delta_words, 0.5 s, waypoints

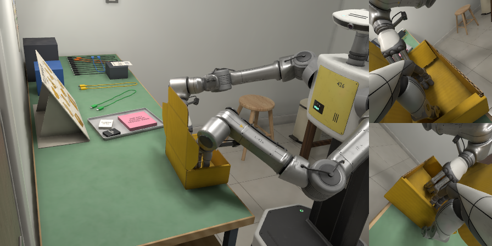R 27 675 1153, -20 97 -13, 35 -6 -94, 47, tips 14 24 134, 25 89 136, 7 85 135, -11 77 132. L 104 691 1030, -1 100 0, 29 0 -96, 49, tips 13 -18 134, 25 -84 136, 6 -83 135, -11 -84 131. Base. Camera 1510, 3 44 90, 100 -7 0

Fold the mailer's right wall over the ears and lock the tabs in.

R left 3 down 8 away 6 tipaway 3 tipleft 1 close 5t500505500i500499501m500501500r500500500 L down 10 near 2 tipaway 0 open 3t499503500i500500499m501500500r500500500 B500500500
